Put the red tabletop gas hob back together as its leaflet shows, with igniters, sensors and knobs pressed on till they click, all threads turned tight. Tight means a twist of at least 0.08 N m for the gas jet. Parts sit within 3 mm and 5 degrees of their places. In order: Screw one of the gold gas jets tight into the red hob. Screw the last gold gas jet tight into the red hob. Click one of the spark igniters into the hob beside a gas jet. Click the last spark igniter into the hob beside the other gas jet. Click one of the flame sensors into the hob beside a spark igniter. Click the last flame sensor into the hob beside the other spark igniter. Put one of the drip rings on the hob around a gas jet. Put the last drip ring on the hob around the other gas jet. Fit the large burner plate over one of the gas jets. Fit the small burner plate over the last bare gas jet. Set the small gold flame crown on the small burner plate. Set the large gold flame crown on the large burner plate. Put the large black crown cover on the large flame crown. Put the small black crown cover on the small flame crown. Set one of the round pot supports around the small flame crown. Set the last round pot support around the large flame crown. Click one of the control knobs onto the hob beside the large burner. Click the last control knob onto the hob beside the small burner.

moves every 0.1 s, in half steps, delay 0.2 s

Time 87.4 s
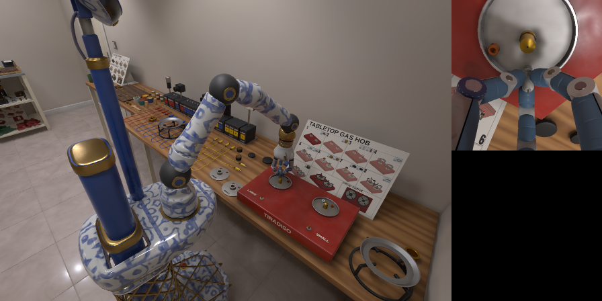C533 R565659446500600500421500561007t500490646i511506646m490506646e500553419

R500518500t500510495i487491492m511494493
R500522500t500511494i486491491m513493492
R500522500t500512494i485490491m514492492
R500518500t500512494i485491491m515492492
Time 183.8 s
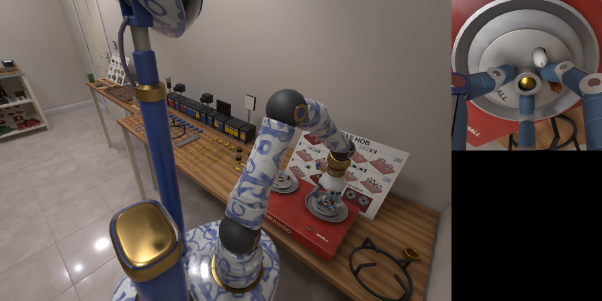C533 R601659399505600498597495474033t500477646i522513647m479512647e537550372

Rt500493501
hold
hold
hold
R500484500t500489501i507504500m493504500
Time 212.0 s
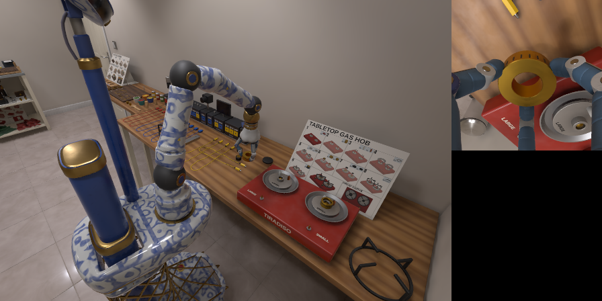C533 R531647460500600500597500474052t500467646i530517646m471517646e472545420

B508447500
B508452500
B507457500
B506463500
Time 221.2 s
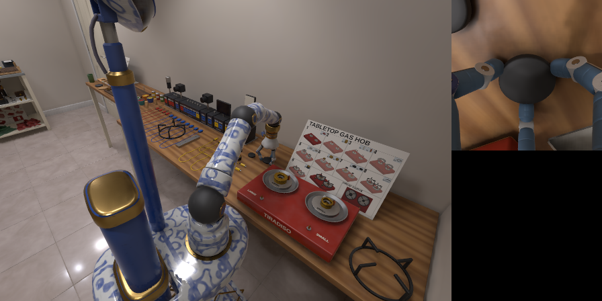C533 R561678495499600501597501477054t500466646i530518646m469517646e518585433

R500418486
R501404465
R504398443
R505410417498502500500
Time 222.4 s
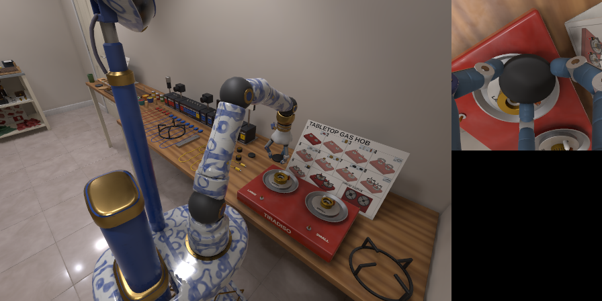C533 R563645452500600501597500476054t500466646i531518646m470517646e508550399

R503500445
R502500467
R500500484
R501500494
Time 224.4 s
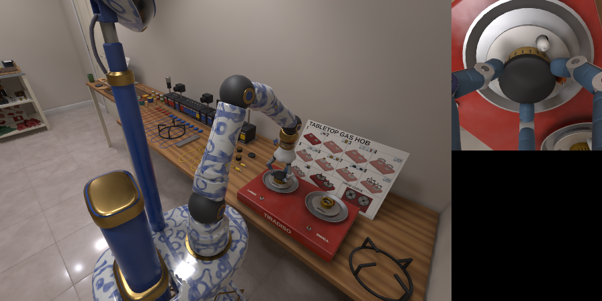C533 R563655436499600501597501475054t500466646i531517646m470518646e509548394

Rt500501500i499500500m501500500
Rt500499500i501500500m499500500
Rt500498500i501501500m499501500
Rt500498500i502501500m499501500
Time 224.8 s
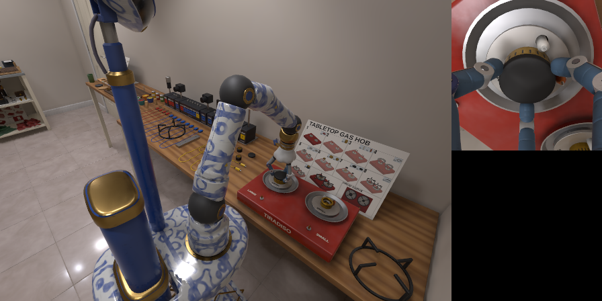C533 R563655436499600501597501475057t500464646i532518647m469518646e509548394

Rt500497500i502501500m498501500
Rt500495500i504503500m496502500
Rt500495500m496502500
hold
Rm498501500
hold
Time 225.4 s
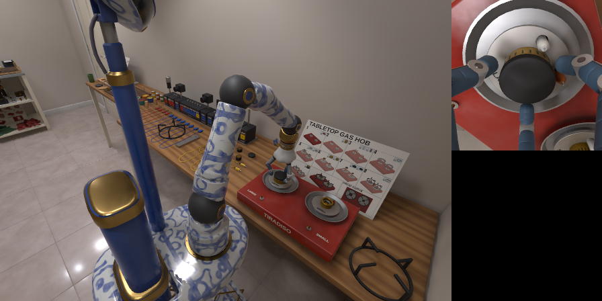C533 R563655436499600501597501475068t500458646i536521647m464521646e509548394

hold
R500480498
R499462504
R490456528
R482464557500498500500
R473476584498496500500e491514538
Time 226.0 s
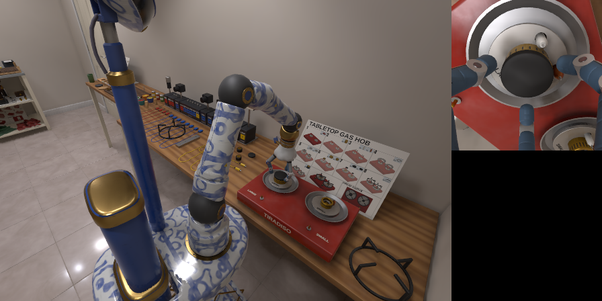C533 R563651436499600501597501475069t500458646i537521646m463521646e508547392

R468486603500492500500e493522553
R463492614500492500500
R462496616500492500500
R462500616502492500500
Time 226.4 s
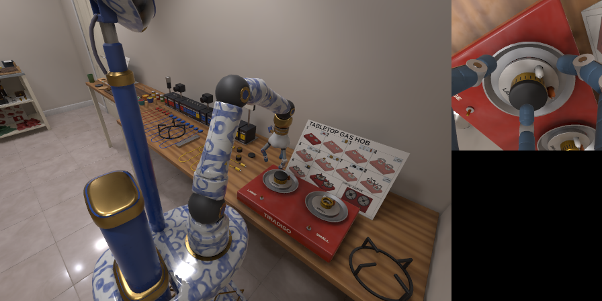C533 R558645452500600500597500478069t500458646i537521646m463521646e506549399

R462502616502490500500
R462508616502490500500
R463516614502490500500
R465530610502492500500
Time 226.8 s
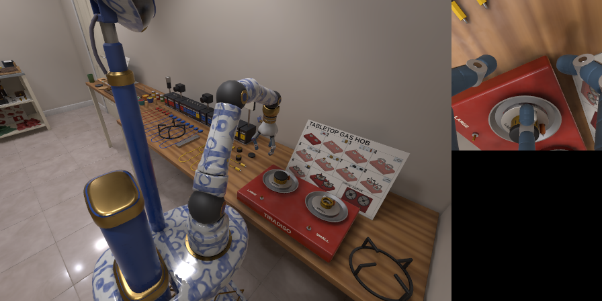C533 R550645477500600499599500484069t500458646i537521646m463521646e506557413

R468542601502492500500
R475556580502492500500
R484562557502492500500
R492554531504492499500
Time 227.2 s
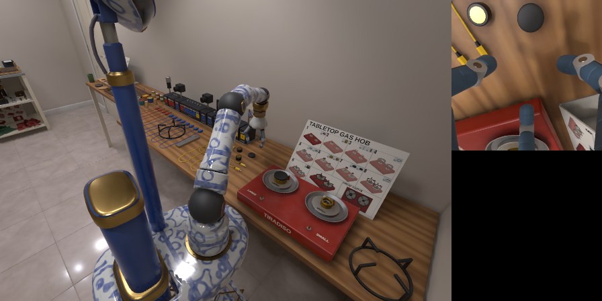C533 R543649497500600499599500489069t500458646i537521646m463521646e507572428

R496544515
R499528504502498500500
R500514502
hold
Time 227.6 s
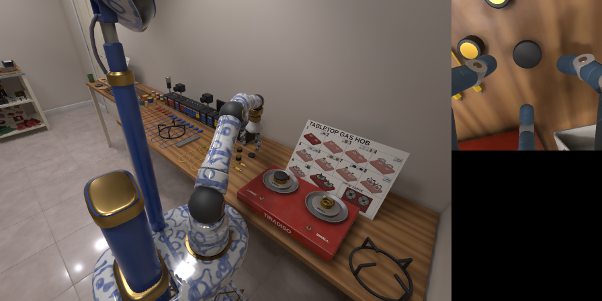C533 R540662508500600500600500495069t500458646i537521646m463521646e508582435

hold
hold
R500528500t500505500i496497500m504498500
R500554498
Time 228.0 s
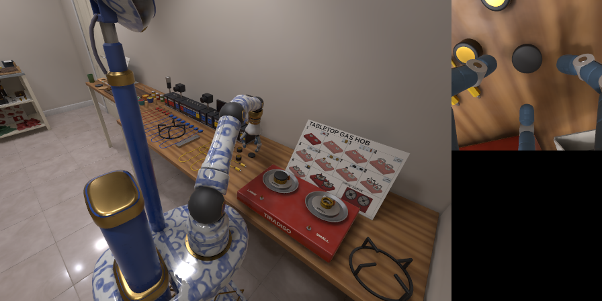C533 R540664508500600500600500495069t500458646i537521646m463521646e508582435

R500562498t500505500i496497500m504498500
R500548500t500501500i499500500m500499500
R500534500t500504499i494497499m505497499
R502522500t500502500i498499500m501499500
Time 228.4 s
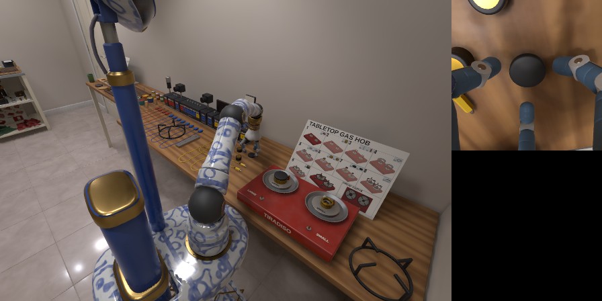C533 R540674508500600500600500495060t500462646i533519647m467519646e508585436

Rt500503499i496498499m504498499
Rt500508499i491495498m510495498
Rt500499501i501500501m500500501
hold
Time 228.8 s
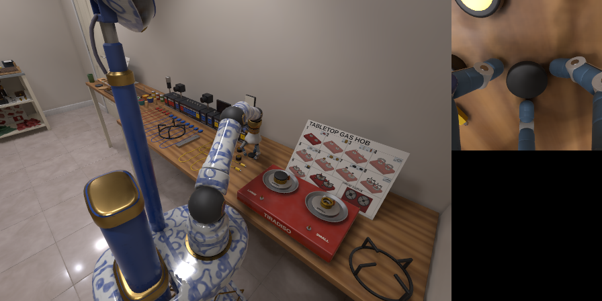C533 R540678508500600500600500495053t500465646i530517646m470517646e509587437

Rt500500501i500500501m499500501
Rt500505500i496498500m504498500
hold
Rt500505500i495497500m504498500
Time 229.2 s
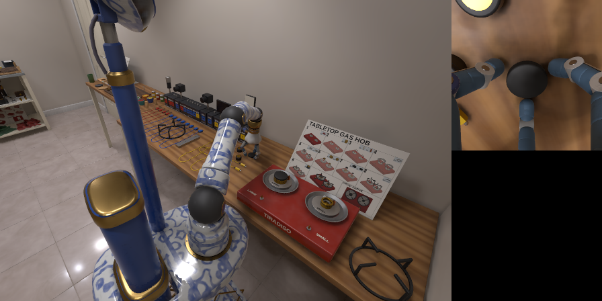C533 R540678508500600500600500495050t500467647i528516647m471517647e509587437

Rt500505500i496498500m504498500
Rt500505500i496497500m504498500
Rt500500499i500500499m501499500
Rt500505498i493496497m506496498
Rt500510496i487492494m512493495
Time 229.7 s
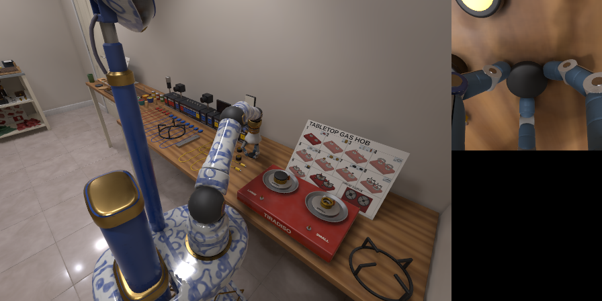C533 R540678508500600500600500495039t500473647i524514647m476514647e509587437

hold
hold
hold
R500480500
R500458498
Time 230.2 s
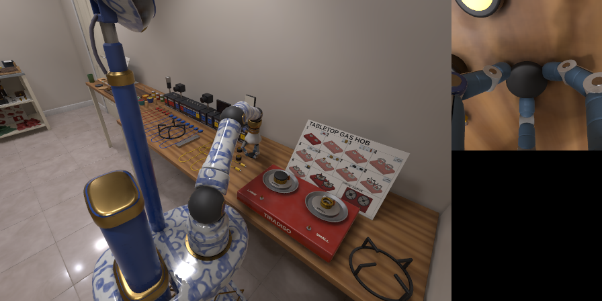C533 R540678508500600500600500495037t500473646i523513646m477513646e509587437

R503436492
R508422485500502500500
R518410467500504502500t500511496i487492494m512493494
R527406448500506502500t500512496i485491494m514492494
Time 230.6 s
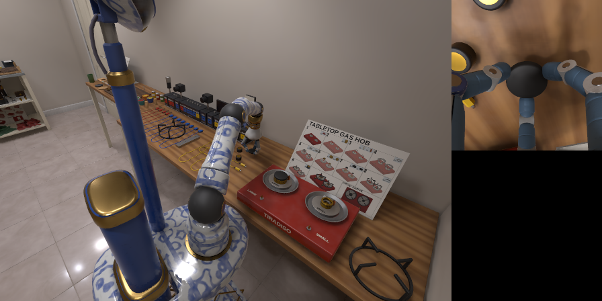C533 R540668507500600500600500495037t500473646i523513646m477513646e508584436

R540416426498506500500t500514495i483490493m516491493
R550432408498506500500m515491493
R558454397t500513495
R560470391498504500500
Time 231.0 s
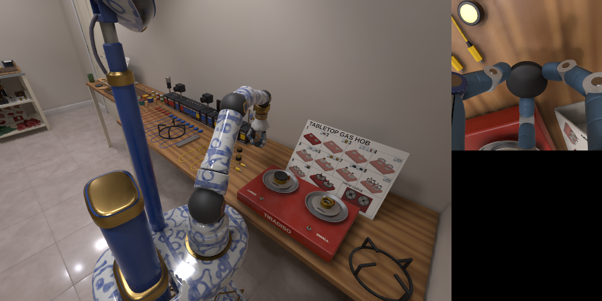C533 R547651495500600501600500491037t500474646i523513646m477513646e508571426

R561484389498506500500
R563492386498506500500
R563496386498506500500
R561498389498506500500
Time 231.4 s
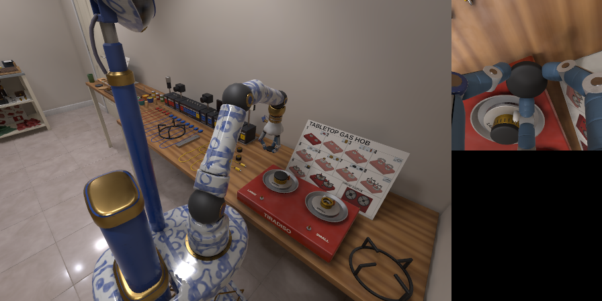C533 R559645473499600501599501488037t500474646i523513646m477513646e510559413

R561498389498506500500
R561500389
R561500389498504498500
R561500389498506498500
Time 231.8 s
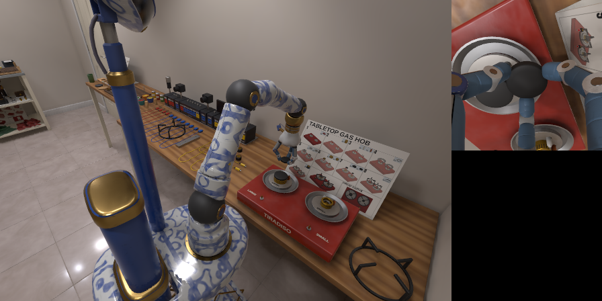C533 R572645449499600501599501484037t500474646i523513646m477513646e513553401

R561498389498506500500
R561498389498506500500
R561498389500506500500
R558498393500506500500
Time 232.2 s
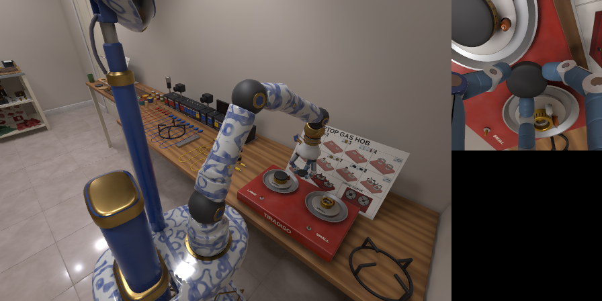C533 R585645426499600501598501480037t500474646i523513646m477513646e517550393

R551500404498506500500
R545500419498504498500e523508491
R534500439498504498500
R524498456
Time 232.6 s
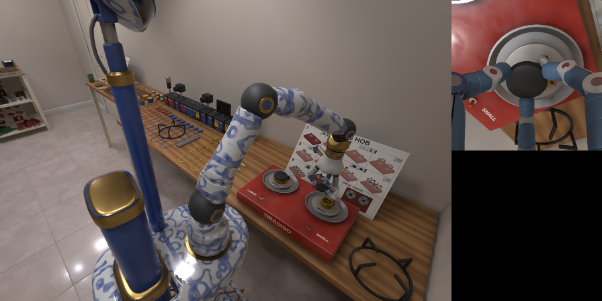C533 R597645405499600501597501476037t500474646i523513646m477513646e523551387

R515498474
R506500485
hold
hold
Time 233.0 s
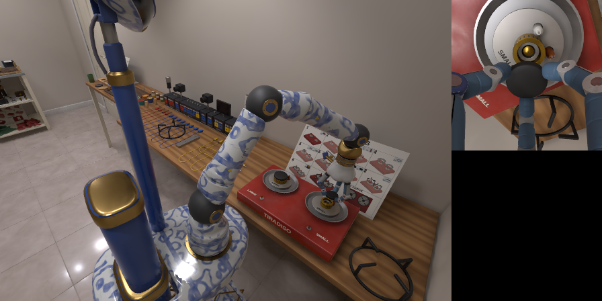C533 R602645396500600500597501475037t500474646i523513646m477513646e526552386

hold
hold
R500518516
R500536528
R499538522
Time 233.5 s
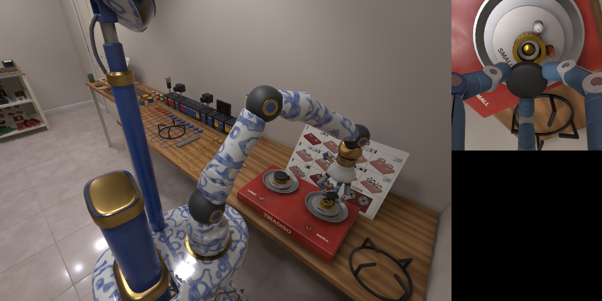C533 R602645396500600500597500475037t500474646i523513646m477513646e526552386

R499528508
R500518500
R500514500
R500512500
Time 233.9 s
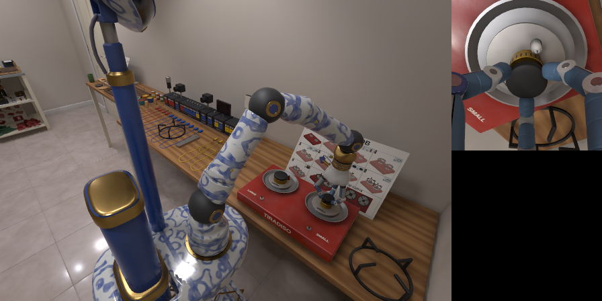C533 R602652400500600500597500475037t500474646i523513646m477513646e529554389

R500510498
hold
hold
hold
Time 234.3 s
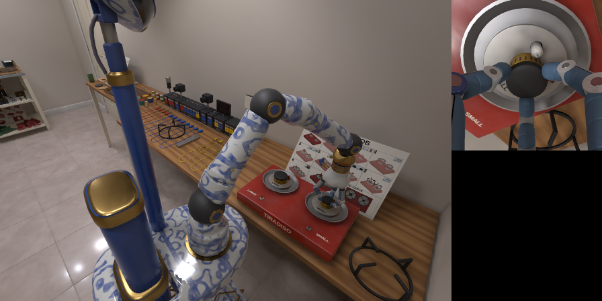C533 R602655400500600500597500475037t500474646i523513646m477513646e530555389

R498500500t500507498i492495497m508496497
Rt500501500i499500500m501500500
Rt500499500i501500500m499500500
Rt500498500i501500500m499500500
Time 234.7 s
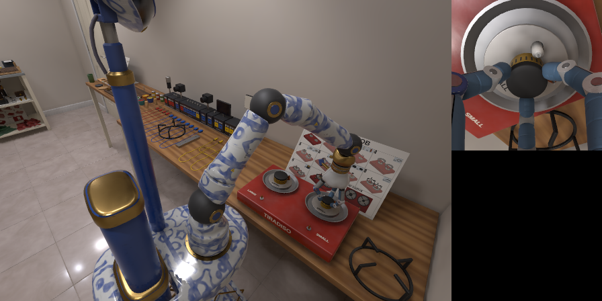C533 R601655400500600500597500475037t500473647i523513647m477513646e529555389

Rt500498500i502501500m499501500
Rt500497500i502501500m498501500
Rt500494500i506503500m494503500
Rm495503500
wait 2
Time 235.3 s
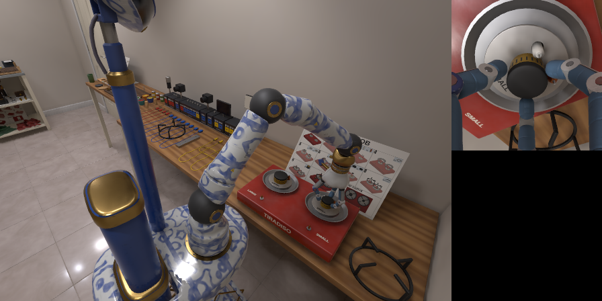C533 R601655400500600500597500475049t500467647i528516647m472516647e529555389

hold
hold
R500480500t500495500i504503500m496502500
R501462496t500489500i509505500m491505500
R512456470500498500500t500485500i513508500m487508500
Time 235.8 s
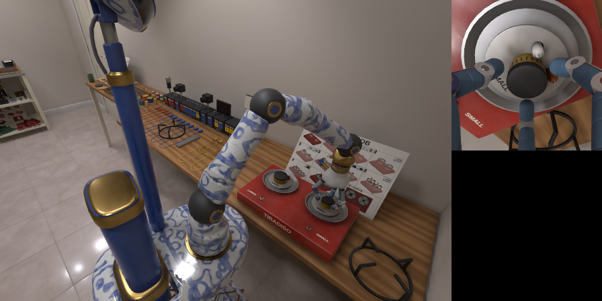C533 R601655400500600500597500475054t500465647i531517647m470518647e529555389

R524462440500496500500t500483500i515509500m484509500
R536474412500488500500t500482500i516509500m483510500
R544484393500482500500t500482500i516509500m483509500
R548494382500480500500t500483499i517509499m484509499
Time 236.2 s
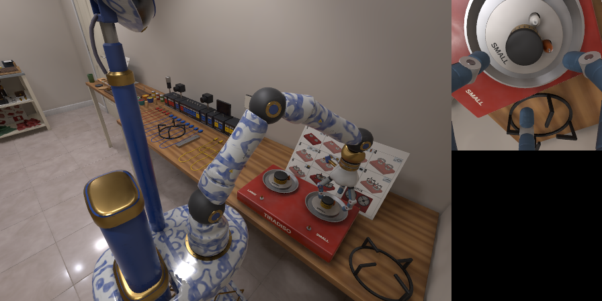C533 R604647394500600500597500476082t500450647i542525647m458525647e529553386

R550498378498478500500t500487499i513507499m488507499
R548504378498478500500i508505499
R548510382498478500500t500496500
R544518395500478498500i501501500
